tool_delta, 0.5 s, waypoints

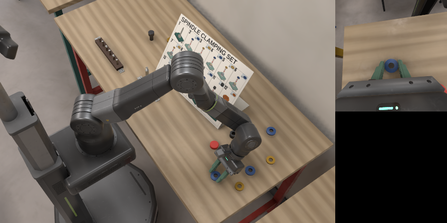R 184 1380 615, -45 85 -26, -51 0 86, 38. Base. Camera 2249, 0 83 55, 100 0 0

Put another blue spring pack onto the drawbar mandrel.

R545684438500500500494 B500500500
